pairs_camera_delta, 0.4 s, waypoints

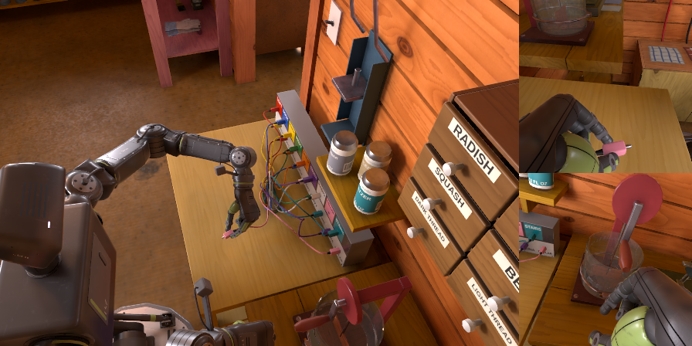R -12 325 857, -3 28 96, 100 -4 4, 12, tips 15 28 125, 15 65 125, 6 44 74, -10 41 66, -22 39 59. L -84 173 1220, -49 77 40, -64 -63 44, 2, tips 14 -35 124, 16 -58 125, 7 -45 62, -10 -43 56, -22 -42 51. Base. Camera 1125, 1 -62 -78

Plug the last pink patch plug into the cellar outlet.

R: position x=+0 y=+0 z=+0 grip=+1 thumb thumb_x=+0 thumb_y=-1 thumb_z=+0 index index_x=-1 index_y=+1 index_z=+0 middle middle_x=+0 middle_y=+0 middle_z=+0 ring ring_x=+0 ring_y=+0 ring_z=+0 little little_x=+0 little_y=+0 little_z=+0 | L: position x=+38 y=+0 z=-23 rotation rx=+2.1 ry=-17.9 rz=-18.2 grip=-2 thumb thumb_x=+4 thumb_y=-27 thumb_z=-12 index index_x=+5 index_y=+27 index_z=-13 middle middle_x=+0 middle_y=+0 middle_z=+0 ring ring_x=+0 ring_y=+0 ring_z=+0 little little_x=+1 little_y=+1 little_z=+0
